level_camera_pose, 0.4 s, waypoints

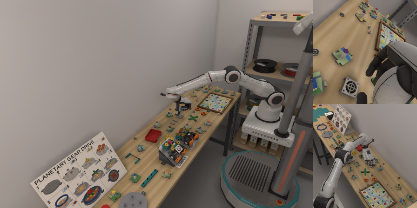R 133 956 1339, 1 100 0, 68 -1 73, 26, tips 23 34 155, 23 100 157, 9 62 105, -14 57 94, -30 55 84. Base. Camera 1004, -4 54 84, 100 8 0
R533739585501600500568499573026t500500500i500500500m500500500r500500500l500500500 B500500500

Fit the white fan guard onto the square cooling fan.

R530750588500600500567500574026
